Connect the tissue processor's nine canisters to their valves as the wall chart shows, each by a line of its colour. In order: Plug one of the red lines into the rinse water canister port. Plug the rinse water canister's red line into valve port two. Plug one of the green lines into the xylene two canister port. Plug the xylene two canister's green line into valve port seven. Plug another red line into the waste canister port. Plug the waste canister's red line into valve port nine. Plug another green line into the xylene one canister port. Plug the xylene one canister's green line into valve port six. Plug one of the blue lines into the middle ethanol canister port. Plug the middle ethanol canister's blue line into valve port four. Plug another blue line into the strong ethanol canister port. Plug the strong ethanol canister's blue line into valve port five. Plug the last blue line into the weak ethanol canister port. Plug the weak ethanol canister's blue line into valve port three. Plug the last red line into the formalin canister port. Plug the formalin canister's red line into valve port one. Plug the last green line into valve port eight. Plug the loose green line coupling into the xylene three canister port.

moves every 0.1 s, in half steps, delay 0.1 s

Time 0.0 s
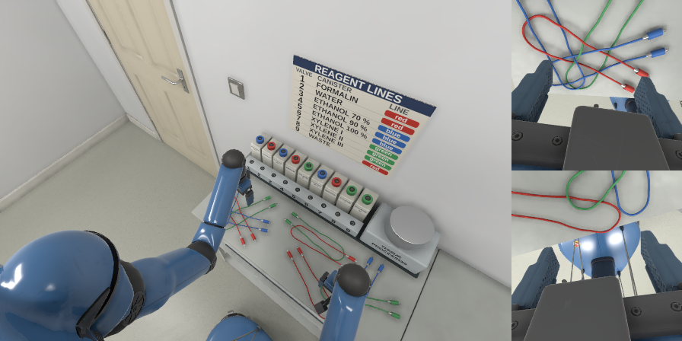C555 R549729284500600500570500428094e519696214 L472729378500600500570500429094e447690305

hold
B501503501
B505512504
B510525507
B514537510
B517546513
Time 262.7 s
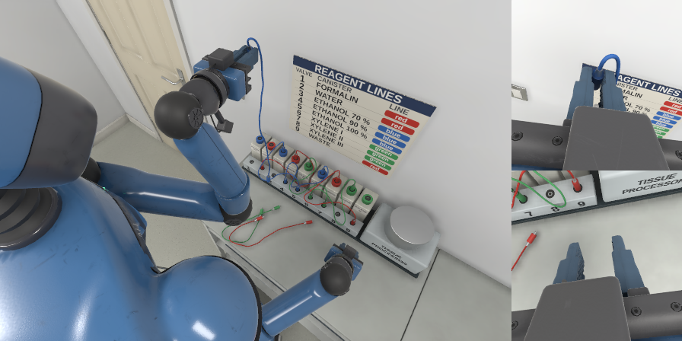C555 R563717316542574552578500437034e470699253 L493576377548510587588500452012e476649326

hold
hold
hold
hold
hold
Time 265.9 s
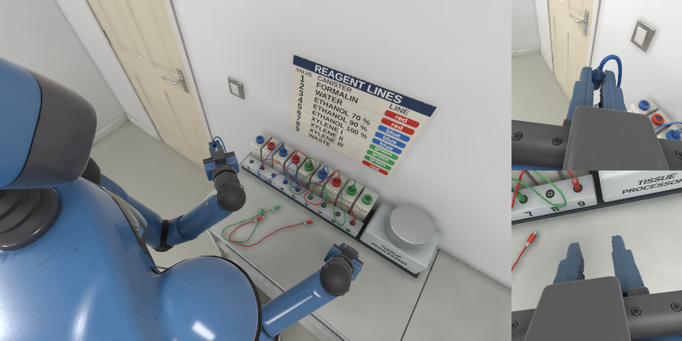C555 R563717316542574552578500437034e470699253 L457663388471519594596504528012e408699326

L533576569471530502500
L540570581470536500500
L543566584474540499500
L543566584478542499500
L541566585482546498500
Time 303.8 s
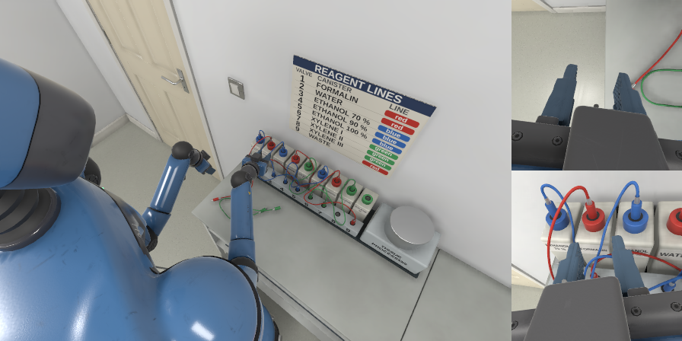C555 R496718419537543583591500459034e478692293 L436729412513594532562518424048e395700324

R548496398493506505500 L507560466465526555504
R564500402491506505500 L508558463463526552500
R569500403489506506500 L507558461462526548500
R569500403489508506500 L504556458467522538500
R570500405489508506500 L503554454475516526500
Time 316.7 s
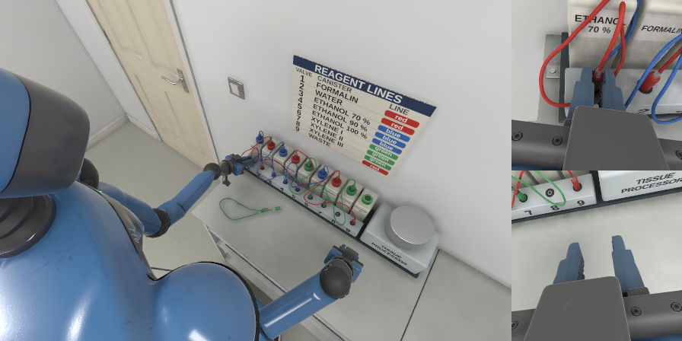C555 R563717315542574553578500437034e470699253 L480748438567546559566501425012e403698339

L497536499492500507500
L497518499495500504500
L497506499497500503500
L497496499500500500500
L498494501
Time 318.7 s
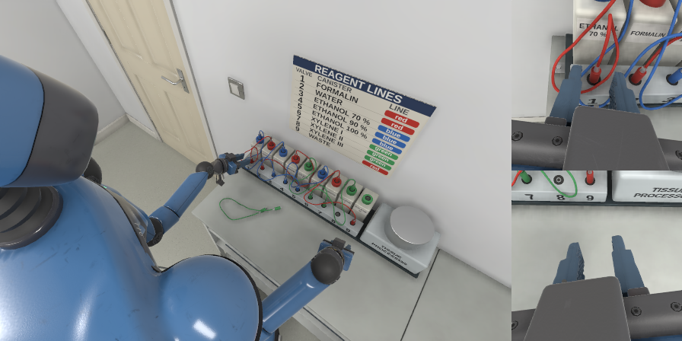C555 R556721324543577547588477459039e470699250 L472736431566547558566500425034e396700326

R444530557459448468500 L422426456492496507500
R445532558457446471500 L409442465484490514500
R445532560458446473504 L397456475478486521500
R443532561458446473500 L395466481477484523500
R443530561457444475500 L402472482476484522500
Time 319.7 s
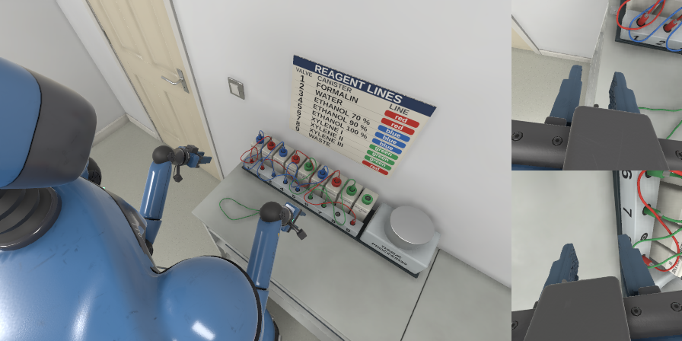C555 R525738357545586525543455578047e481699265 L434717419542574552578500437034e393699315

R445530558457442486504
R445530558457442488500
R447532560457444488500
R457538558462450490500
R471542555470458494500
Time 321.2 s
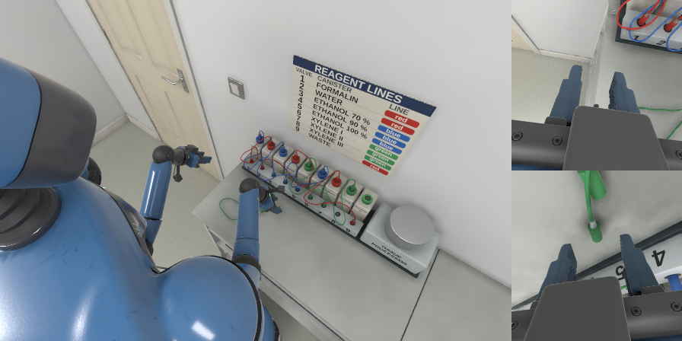C555 R508759380545588512475500597049e480692295 L434717420542574552578500437034e393699315

R497528499
R498522501
R500512500
hold
R499504498500500500466
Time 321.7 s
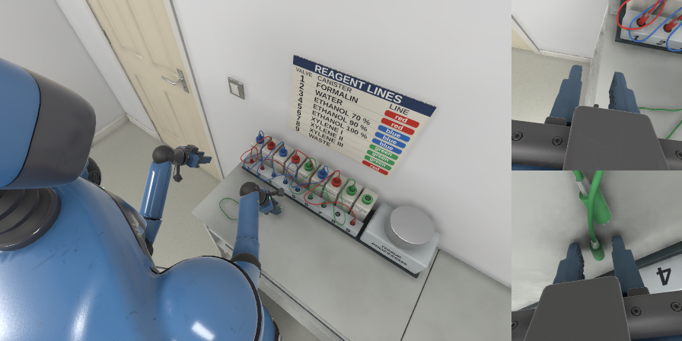C555 R508765380545588512475500597034e480691296 L434717419542574552578500437034e393699315

hold
hold
hold
hold
hold
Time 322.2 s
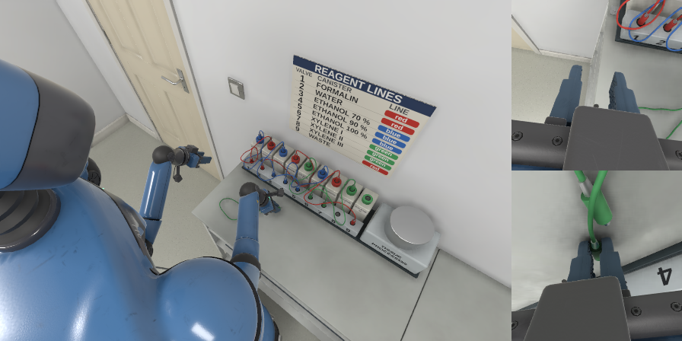C555 R508765379546588512475500597012e480691296 L434717419542574552578500437034e393699315

hold
hold
R502482499509508501500
R503458501518518504500
R508434497530530506500
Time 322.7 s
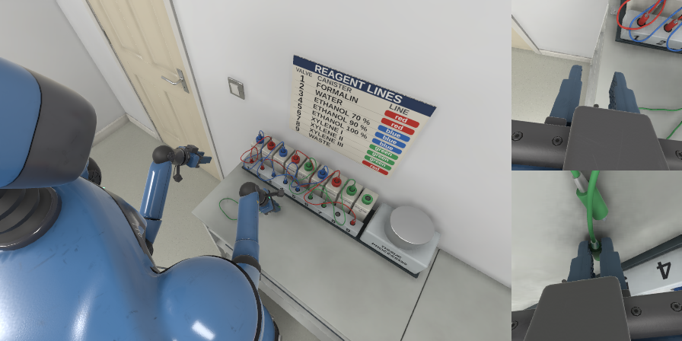C555 R508760380545588515481493598012e480693293 L434717420542574552578500437034e393699315

R516424490541542508500
R532440482548548510500
R548462474552550513500
R557478469553550517500
R561486467552550521500
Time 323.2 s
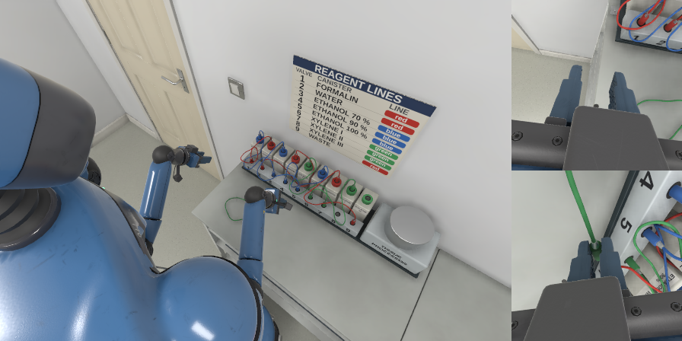C555 R518747375545583534526452584012e481698276 L434717419542574552578500437034e393699315

R562490467553550523500
R563490469553548523500
R561490467552546526500
R558488466553544530500
R561488467552542532500
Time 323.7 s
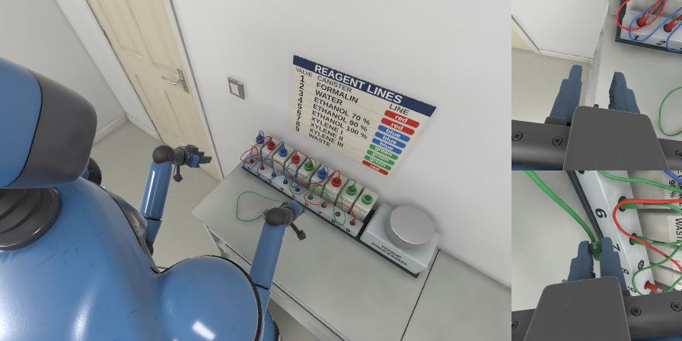C555 R533744367545574551565434537012e481700263 L434717420542574552578500437034e393699315

R561490467553540534500
R561490467552540537500
R561488467550538537500
R561488467550536539500
R561490469551532541500
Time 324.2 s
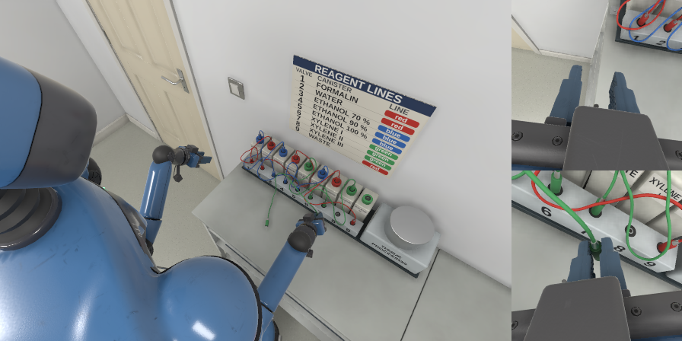C555 R551741357544558569589463474012e476700254 L434717420542574552578500437034e393699315

R563492479549528540500
R561494499541524536500
R554500527526516525500
R546504549513508512500
R532506552
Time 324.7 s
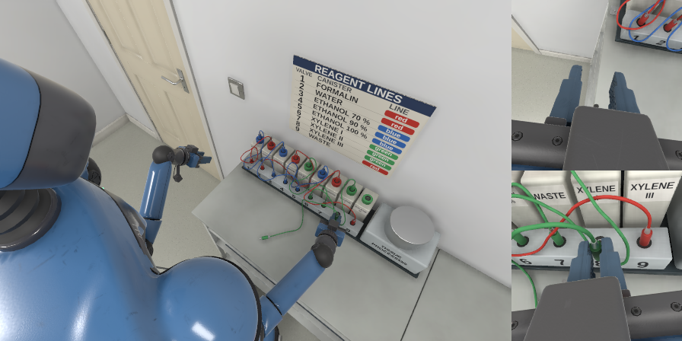C555 R566740358543547577588499452012e481700259 L434717419542574552578500437034e393699315

R521504539
R509502520
hold
hold
hold
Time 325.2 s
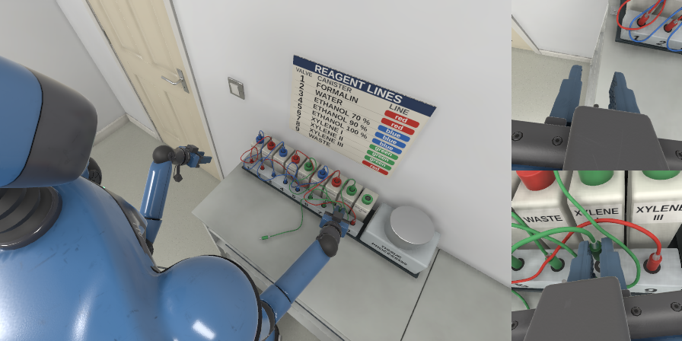C555 R570741365543547577587500451012e488699266 L434717419542574552578500437034e393699315

hold
R500510500
R500520500
R499522498
R499518498
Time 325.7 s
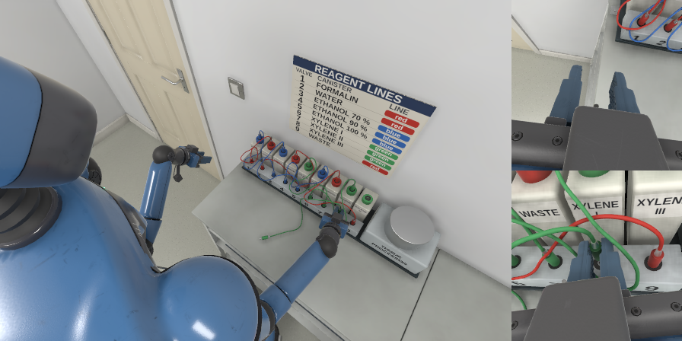C555 R570744365543547577587500452012e488699266 L434717420542574552578500437034e393699315

R500516500
R500516500498500501500
R500522500496500501500
R499530498495500504500
R499546498493500505500
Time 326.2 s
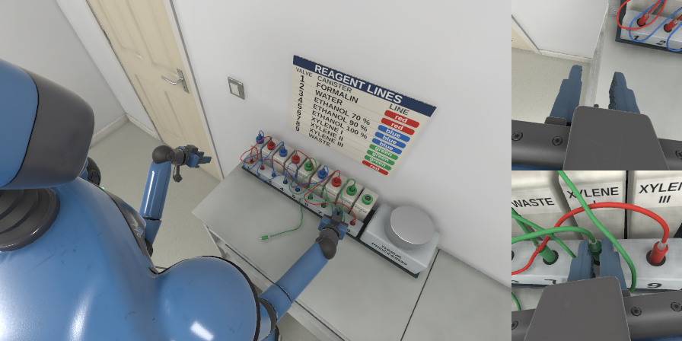C555 R570747365543547577587499451012e489699267 L434717419542574552578500437034e393699315

R499560498489500506500
R499560498
R499556498
R499536498492498507500
R499518498496498506500
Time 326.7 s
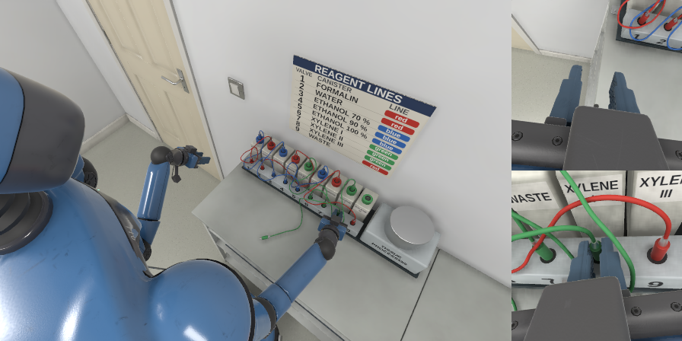C555 R570749365544546577587499451012e490698268 L433717419543574552578500437034e393699315

R499504498497498503500
R499494498500500500500
R499492498
hold
hold
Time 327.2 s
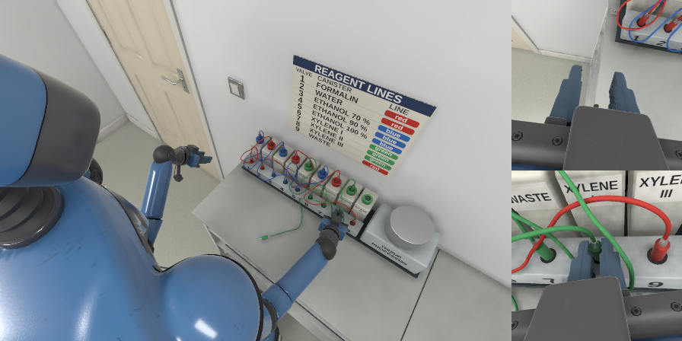C555 R570749365543547577587500452012e489699267 L435717420542574552578500437034e393699315

hold
R499492498502500499522
hold
hold
hold
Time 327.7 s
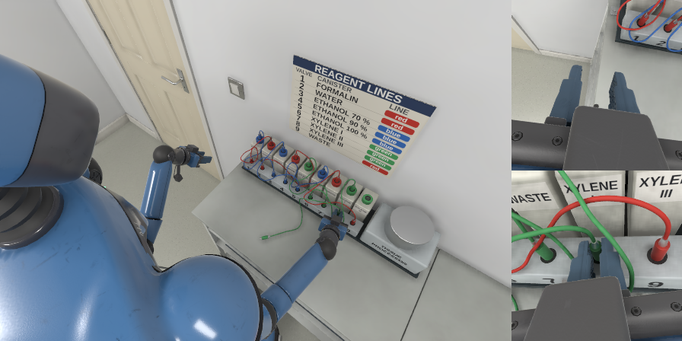C555 R570749365543547577588500452014e489699267 L435717420542574552578500437034e393699315

hold
hold
R499498498
R493486488
R484468474
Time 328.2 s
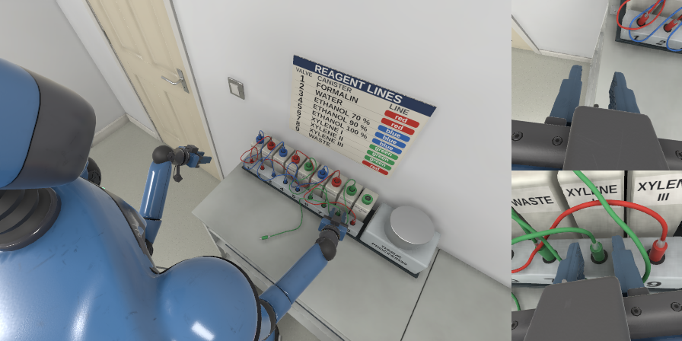C555 R570747364543546578587500452034e489699266 L434717419542574552578500437034e393699315

R475446456
R467428444499500503500
R449430442494502513500
R432444446488504526504
R417480466478508546500
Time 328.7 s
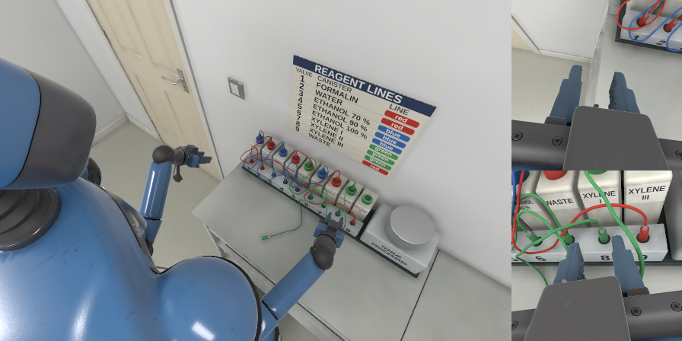C555 R557730350539554575586506450034e475700253 L434717419542574552578500437034e393699315

R410516488471514560507
R408532499464518564500
R406534500462520565511
R406534498459524564500
R406534498456524561503
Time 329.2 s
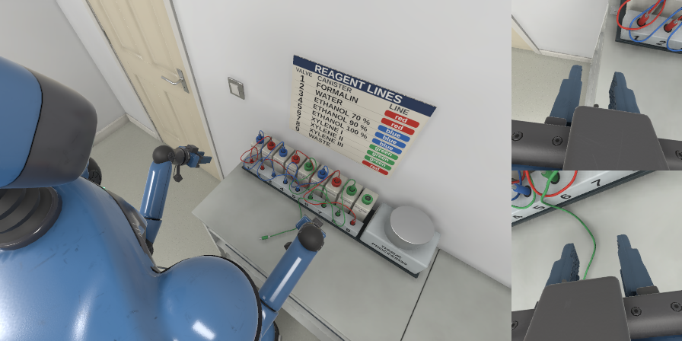C555 R533737348508588547563531429045e480700258 L434717420542574552578500437034e393699315

R404532499455524557500
R404532499452526556503
R404532499449526553500
R406532500448526549500
R413538502452522539500
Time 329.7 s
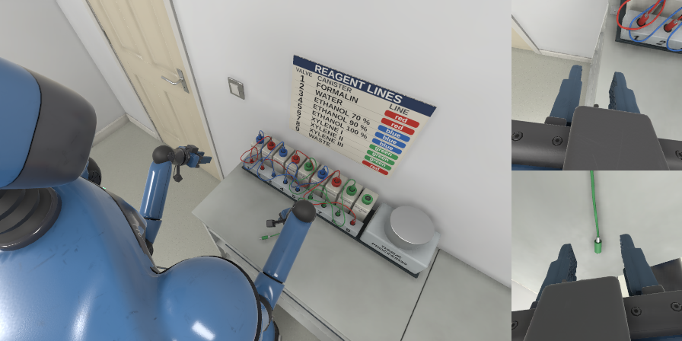C555 R507746347469595507529516406051e488698273 L434717420542574552578500437034e393699315

R423542500462516529500
R442538500477510519500
R461530499489506510500
R480516499495502504500
hold
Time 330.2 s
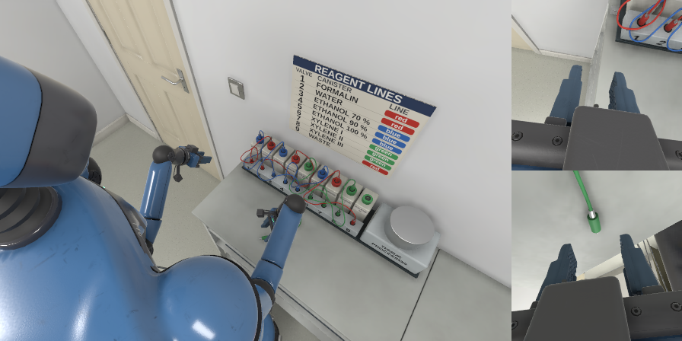C555 R494754347455589491519500402051e488697279 L434717420542574552578500437034e393699315

R501500502
hold
R500502500501500502483
R499516498
R499532498500500500500
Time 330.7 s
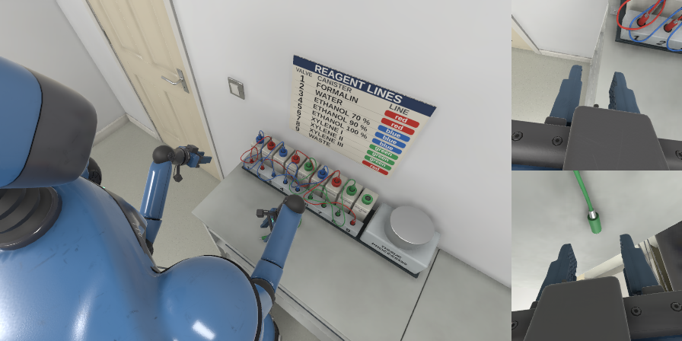C555 R494756347454588491519500402051e489697279 L434717420542574552578500437034e393699315

R497536499
R497530499
R500526500
R500524500
hold
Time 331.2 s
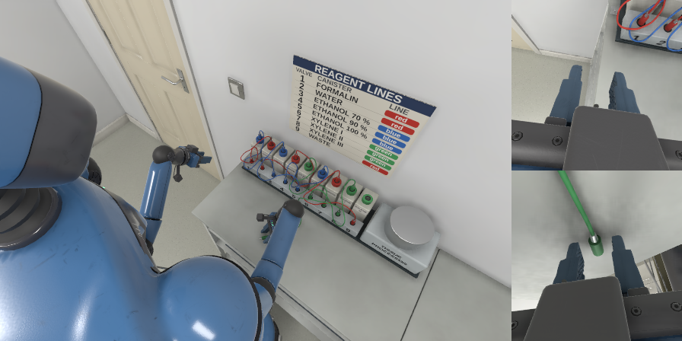C555 R493764347454588491519500402034e489696280 L434717420542574552578500437034e393699315

R500504500
R500502500500500500466
hold
hold
hold
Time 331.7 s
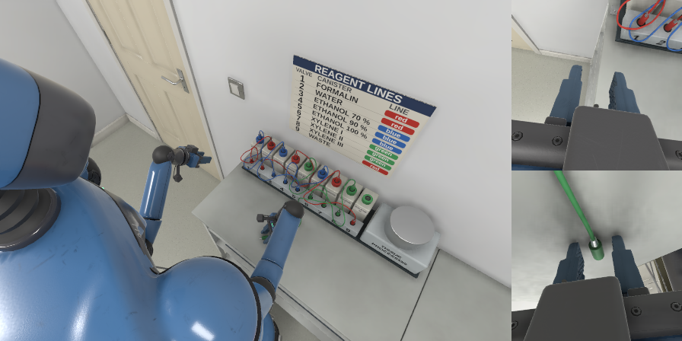C555 R493765347454588491519500402032e489696280 L434717419542574552578500437034e393699315

hold
hold
hold
hold
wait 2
R500482500506498494500
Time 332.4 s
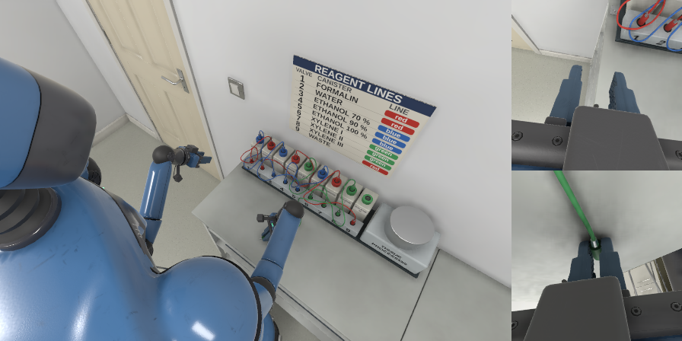C555 R493765347454588491519500402012e489696280 L434717419542574552578500437034e393699315

R502458499513496489500 L500500500
R512430498520492480500
R528412496527488473500
R559418493531486468500
R588434491533484462500
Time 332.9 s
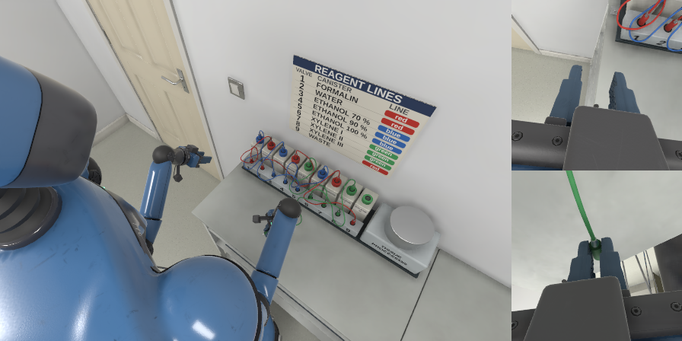C555 R500747346473596508529516406012e484699269 L434717419542574552578500437034e393699315

R607448491532484461500
R612454491532484459500
R612454491529484457500
R611454489529484456500
R611454489528486454500
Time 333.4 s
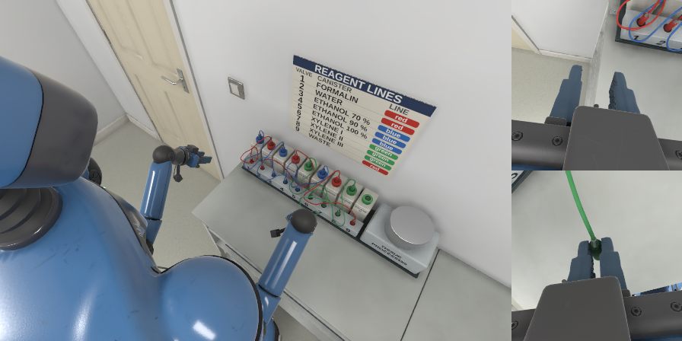C555 R530733343507593535551527418012e481700260 L434717420542574552578500437034e393699315

R611452489526486454500
R612452491523486453500
R612454493523488453500
R613456500523490451500
R612458510521490452500
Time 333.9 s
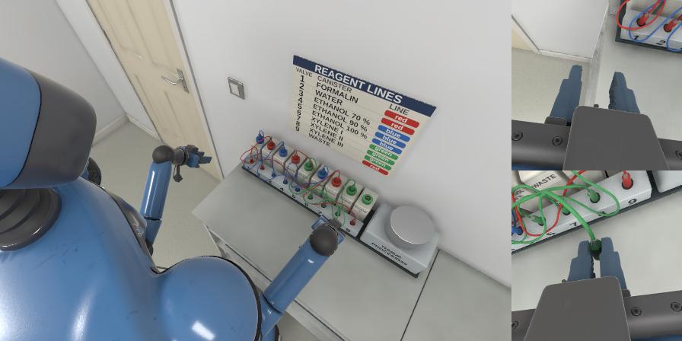C555 R560720342538573557571517431012e480700258 L434717419542574552578500437034e393699315

R606464534518492457500
R598474558516494462500
R584484574512496470500
R571492578509498478500
R559500574505498485500
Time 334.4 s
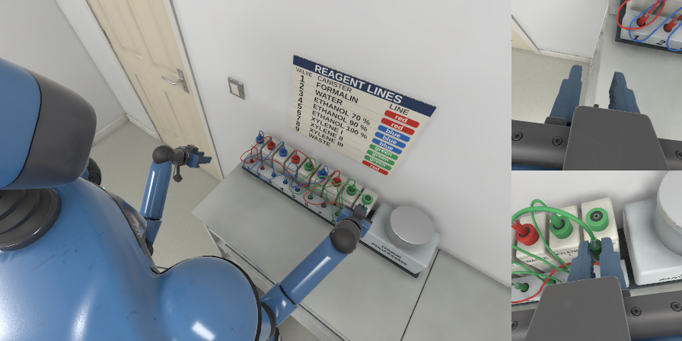C555 R585714357554550568577502437012e492698268 L434717419542574552578500437034e393699315

R549506565504498492500
R539506550
R528506537
R514504521
hold
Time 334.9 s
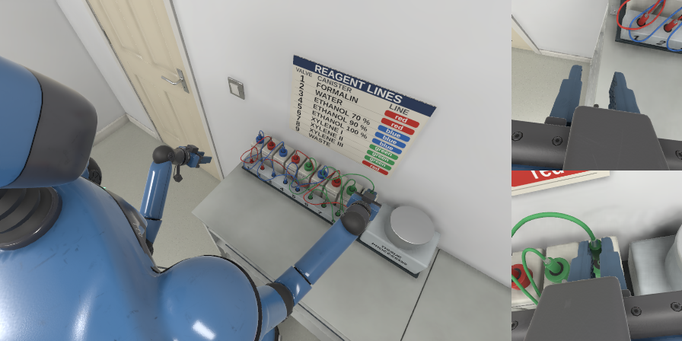C555 R594715369555547569578500437012e501695276 L434717420542574552578500437034e393699315

hold
hold
hold
R501512502
R503522501
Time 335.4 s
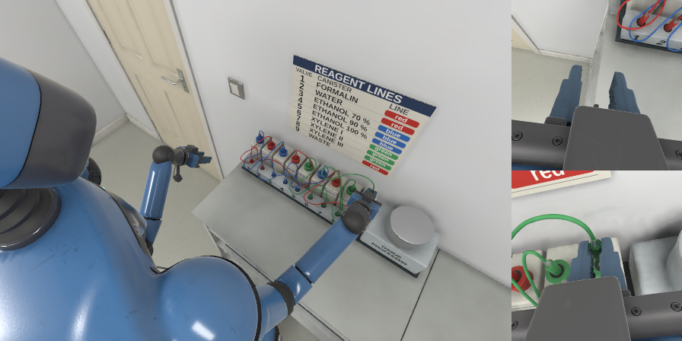C555 R594716369555547569578500437012e501695276 L434717419542574552578500437034e393699315

R502522499
R500518500
R499518498
R499518498
R499520498496500501500
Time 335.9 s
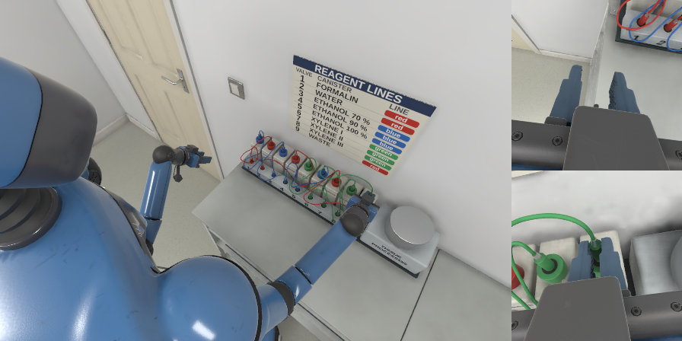C555 R594721369555547569578500438012e501695276 L434717420542574552578500437034e393699315

R499532498495502504500
R499548498494502506500
R499560498490500508500
R499562498
R499550498
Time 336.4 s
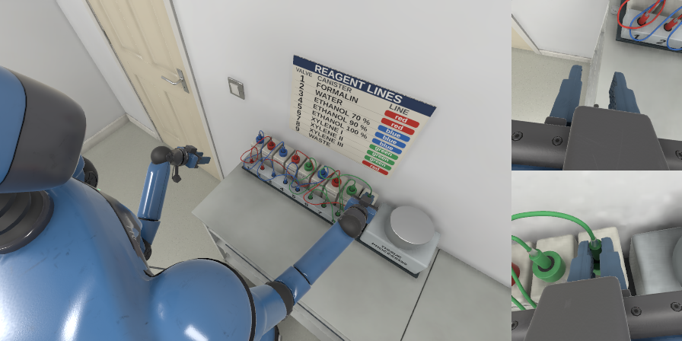C555 R594723369557546569577499437012e502694277 L433717419543574552578500437034e393699315

R499534498493498509500
R499518498496498506500
R499504498497500503500
R500494500498500501500
R500492500500500500500
